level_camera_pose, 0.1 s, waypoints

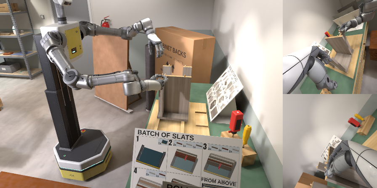R 114 458 1134, 46 -8 89, 88 15 -44, 0, tips 18 41 122, 20 58 124, 7 49 68, -11 47 60. L 83 409 1438, 0 100 0, -62 0 79, 67, tips 12 -9 134, 25 -93 135, 7 -93 136, -12 -93 132. Base. Camera 1509, -1 45 89, 100 3 0
R529615534546492589588515456000t500500500i500500500m500500500r500500500 L521602609500600500438500579067t500500500i500500500m500500500r500500500 B500500500

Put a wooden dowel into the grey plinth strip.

R528615533546491588588515456000t501507497i501494497m500499501 L520602609499600500437499578067t500501500i501501500
